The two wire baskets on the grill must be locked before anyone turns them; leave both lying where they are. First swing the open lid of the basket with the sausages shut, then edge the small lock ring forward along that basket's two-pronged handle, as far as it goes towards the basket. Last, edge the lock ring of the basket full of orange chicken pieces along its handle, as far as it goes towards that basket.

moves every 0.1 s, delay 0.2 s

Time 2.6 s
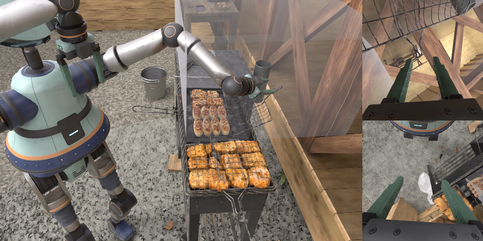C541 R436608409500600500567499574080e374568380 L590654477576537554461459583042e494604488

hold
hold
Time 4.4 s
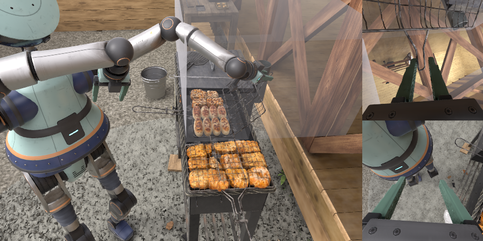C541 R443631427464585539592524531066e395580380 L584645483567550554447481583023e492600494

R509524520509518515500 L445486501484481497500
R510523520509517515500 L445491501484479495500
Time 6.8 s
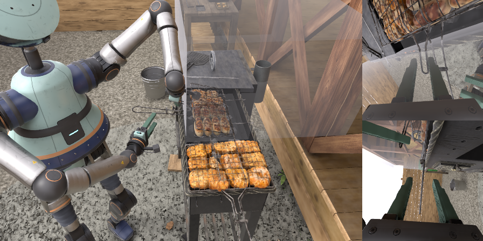C541 R472688470536500593500600500041e408658366 L497676483504581558472556422023e482590508

hold
L499505500496498500500
L498510499492495500500
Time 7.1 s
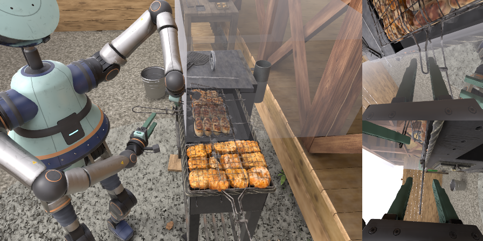C541 R472688470536500593500600500041e408658366 L497676483504582558472556422023e482590508

L497513499490494500500
R501500500 L496513499490494499500
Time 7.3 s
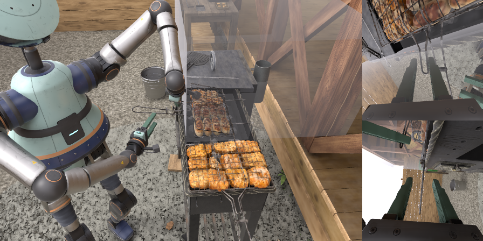C541 R472688470536500593500600500041e408658366 L497677483504583556473555421023e482591509

L496514499490494499500
L497513499490495500500
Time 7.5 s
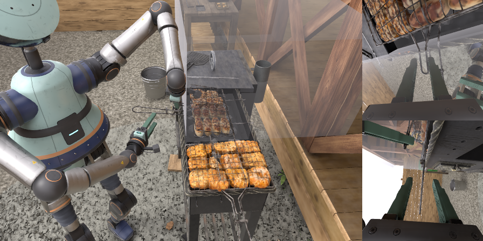C541 R472688470536500593500600500041e408658366 L496680482501587550477548416023e482593514

L497510497494497500500
L498507496
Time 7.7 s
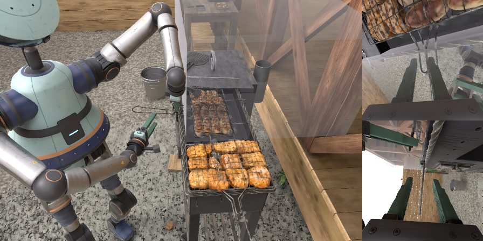C541 R473688470536500593500600500041e408658366 L495683482499590543482542411023e482596518

L499504495500500500500
L500501495
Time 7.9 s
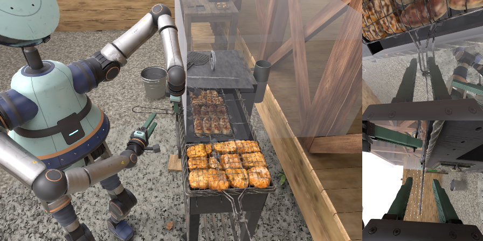C541 R473688470536500593500600500041e408658366 L495685481498593537484537408023e481598521

L499497495499500500500
L498494494498499500513
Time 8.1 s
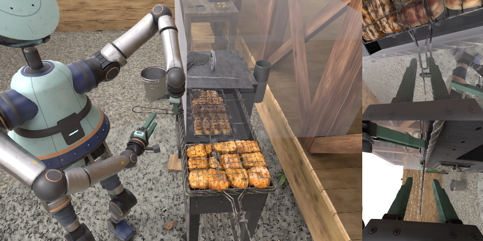C541 R473688470536500593500600500041e408658366 L494686480498593538484537408023e482598520

L492489497493499499500e491511524
Re501497500 L486485501487498499520e484531546
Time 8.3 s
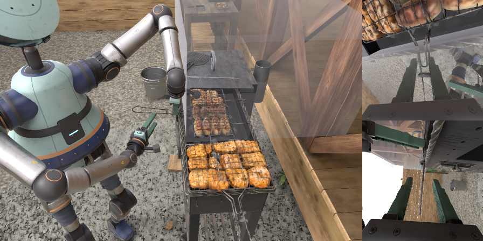C541 R473688470536500593500600500041e408658366 L494686480498593537484537408023e482598520

L484490505487498499500e482535545
L486497505489499499500e480520532
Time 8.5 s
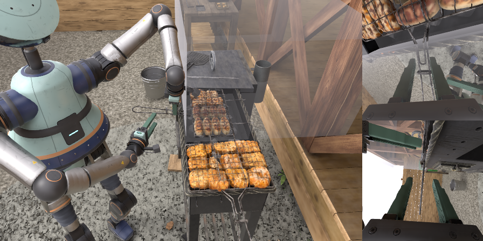C541 R473688470536500593500600500041e408658366 L493683478498594533485532407034e481600524

L486500504490500499500e474501524
L486500505490500499505e468486518
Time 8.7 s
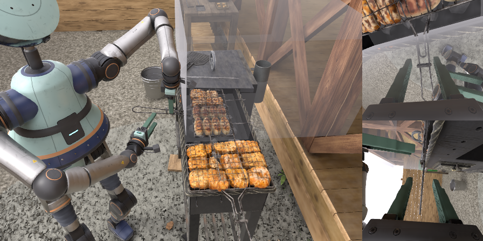C541 R473688470536500593500600500041e409657366 L489681479499597522486522403045e477608534

L484500506490499500500e462480517
L484500506489498500500
